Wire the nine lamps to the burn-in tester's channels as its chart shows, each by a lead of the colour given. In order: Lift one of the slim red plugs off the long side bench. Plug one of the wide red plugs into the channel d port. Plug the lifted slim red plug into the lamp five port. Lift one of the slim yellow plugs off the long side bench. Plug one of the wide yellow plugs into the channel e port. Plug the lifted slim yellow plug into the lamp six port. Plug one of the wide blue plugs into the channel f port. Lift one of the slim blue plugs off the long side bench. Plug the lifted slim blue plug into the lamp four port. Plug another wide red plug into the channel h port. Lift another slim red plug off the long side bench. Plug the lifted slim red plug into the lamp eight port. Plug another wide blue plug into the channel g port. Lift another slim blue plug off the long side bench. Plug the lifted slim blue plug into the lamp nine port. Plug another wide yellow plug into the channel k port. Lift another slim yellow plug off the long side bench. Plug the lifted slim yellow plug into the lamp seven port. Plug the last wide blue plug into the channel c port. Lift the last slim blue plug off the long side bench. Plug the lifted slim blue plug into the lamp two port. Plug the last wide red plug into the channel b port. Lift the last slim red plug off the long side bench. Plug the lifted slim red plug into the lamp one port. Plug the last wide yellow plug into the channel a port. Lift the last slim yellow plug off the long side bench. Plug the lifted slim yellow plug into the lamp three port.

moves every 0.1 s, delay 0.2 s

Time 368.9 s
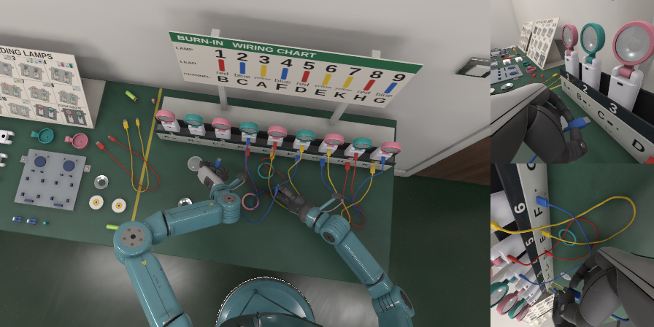C576 R528804302425469558472595514001t518535607i519557608m507544564e611804211 L482819324522580556593500463004t519467606i518440608m506455563e435757258

R496503500499501505500m500500502 L504514514e516516500
Rt500502499m500499503 L502507509e508509499
Rm500499503 L501502505t499497499
R500500500 Lt499498499i500502499m500500501
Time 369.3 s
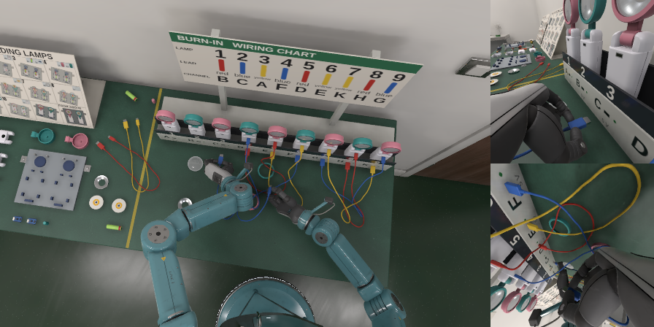C576 R524807302432459561456589511002t519535607i519557608m507545564e607806209 L484831330513580558597500477004t519467606i518440608m506455563e446770259

Lt499499499m500501503
hold
Lm500501503
hold
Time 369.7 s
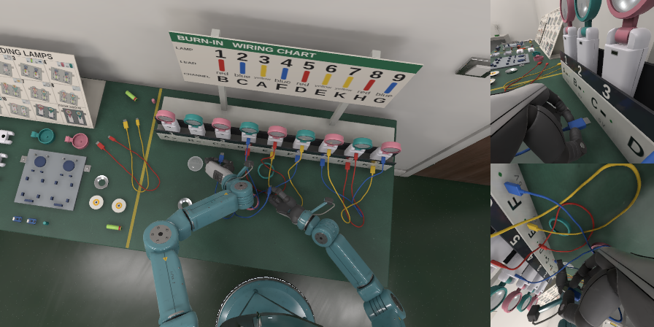C576 R524807302433459561456589511001t519535607i518557608m507544567e607806209 L484832332514580558597500477004t518467606i518440608m506456565e447771259

L499500500
R499499500
hold
hold
hold
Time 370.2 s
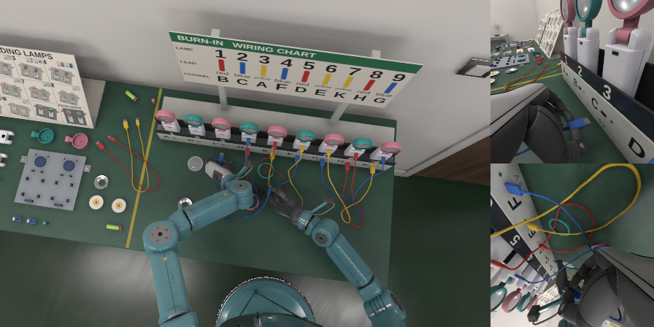C576 R524807302432459561456589511001t519535607i518557608m507544567e606806209 L484832332514580558597500477004t518467606i518439608m506456567e447771258

L500500503501499500500t501497499i501505498m500500501
L501500506502499500500t501494497i501508496m500499500e505506499
L502501511503498500500t501491496i502510495m500499498e509510498
L502501513504498501500m500500497e512512498
L502500512503498501500m500500497e511509499
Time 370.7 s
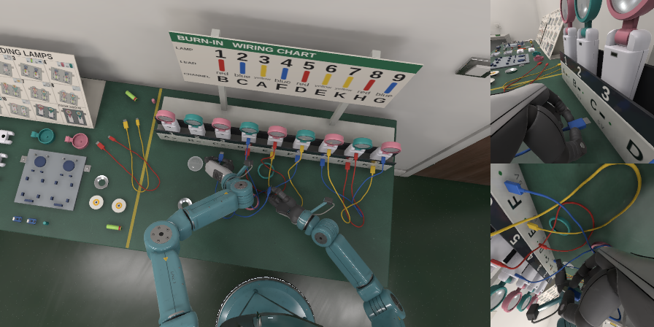C576 R523807302432459561456589511001t519535607i518557608m507544567e606806209 L484832333513579559598500478004t518467606i518440608m506456568e448772258

L501500508502499500500e508506499
Lm500499498e504504499
R500500500 L500500501501500500500
hold
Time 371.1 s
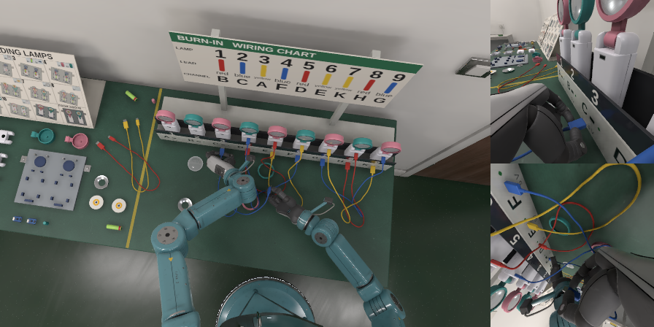C576 R524807302432459561456589511001t519535607i518557608m507544567e606806209 L485832338511577563598502481004t518467606i518440608m506455564e453776258

hold
L500500500499501500500
L500500501499502500500
hold
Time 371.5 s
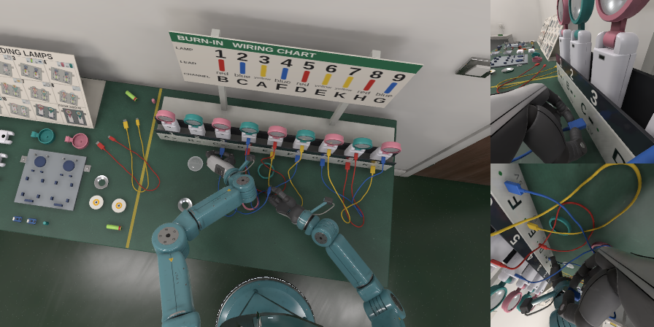C576 R524807302432459561456589511001t519535607i518557608m507544567e606806209 L485832338511577563598502481004t518467606i518440608m506455563e453776257

L500500502
L500500502
L501500502
L501500502
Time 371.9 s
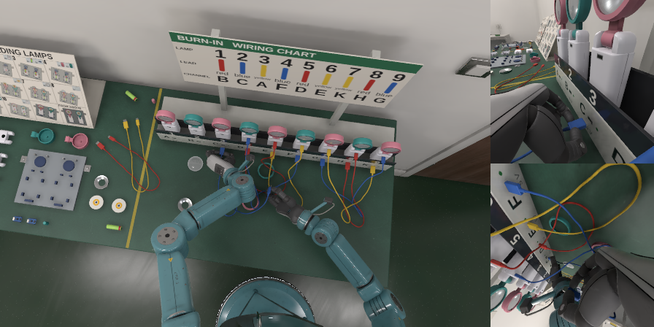C576 R524807302432459561456589511001t519535607i518557608m507544567e606806209 L485832339512577562598501479004t518467606i518440608m506455563e453776258

L501499503
L501499504t501490495i502510495
L501500504t501488494i502512493
Lt502486493i503514492
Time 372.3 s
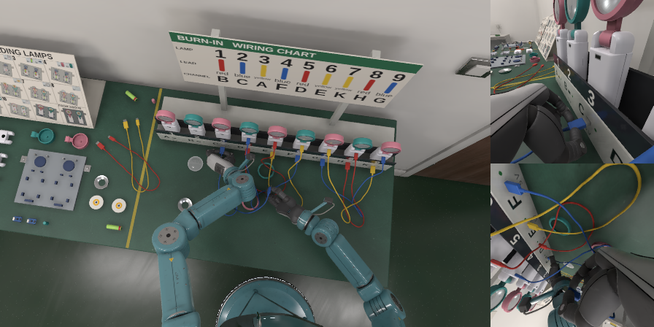C576 R523807302432459561456589511001t519535607i518557608m507544567e606806209 L485832339512577562598502479004t518467606i518440608m506455563e453776258

Lt502484492i503516491
Lt503482490i503517489
Lt503481489i502519488
hold
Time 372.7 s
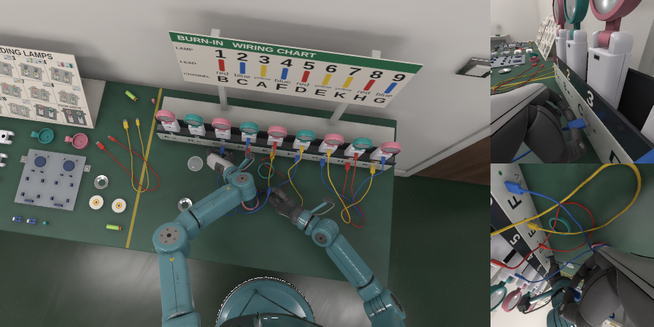C576 R523807302432459561456589511001t519535607i518557608m507544567e606806209 L485832340512577562598502479004t517466606i520440608m506455563e453776258

hold
hold
hold
L500499503498499502500
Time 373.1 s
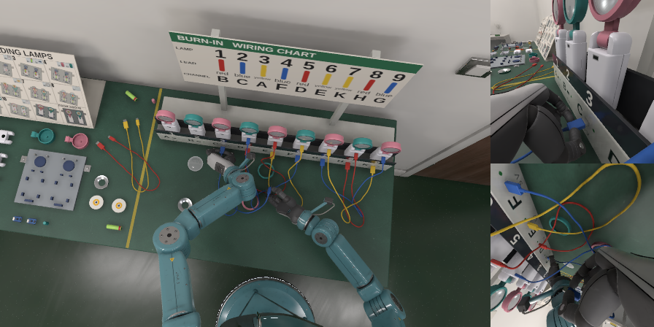C576 R524807302432459561456589511001t519535607i518557608m507544567e606806209 L485832340512577562598502479004t517466606i518440608m506455563e454776258

L501499504498498504500
L501499505
L501500505499500501500
hold
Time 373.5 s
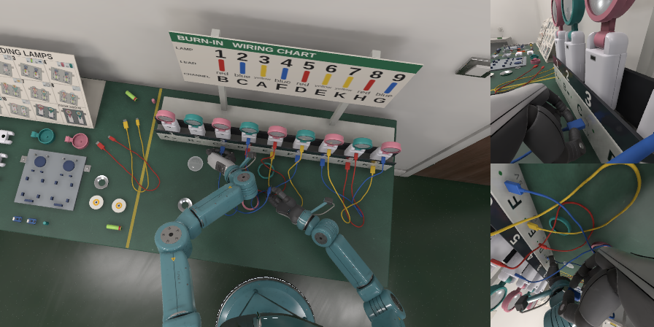C576 R523807302432459561456589511001t519535607i518557608m507544567e606806209 L485832340509579561598504480004t517466606i518440608m506455563e455776259

L501500504500500500500
hold
hold
L501500505
L501500505499499500500
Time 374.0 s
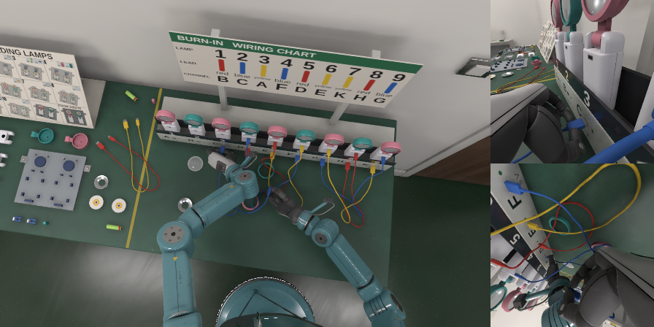C576 R523806302432459561456589511001t519535607i518557608m507544567e606806209 L485832340508579561598505481004t517466606i518440608m506455563e456776259

L501499506
L501499507
L502499507
L502499507
